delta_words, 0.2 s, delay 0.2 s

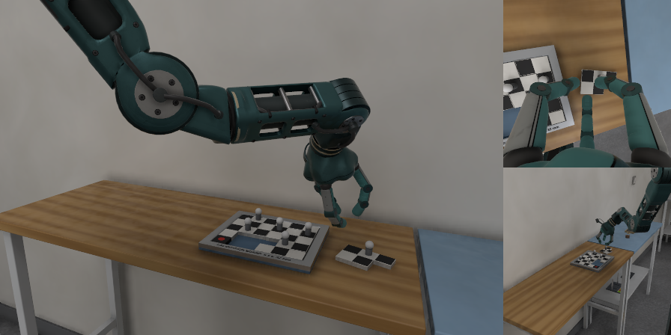R 184 238 613, 36 91 20, 48 1 -88, 29, tips 0 -23 153, 20 11 153, -20 11 153. Camera 328, 0 24 97, 100 -1 0

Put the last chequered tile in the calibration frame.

R right 29 down 15 near 19 cw 11 tipright 1t500501499i501500499m500500500
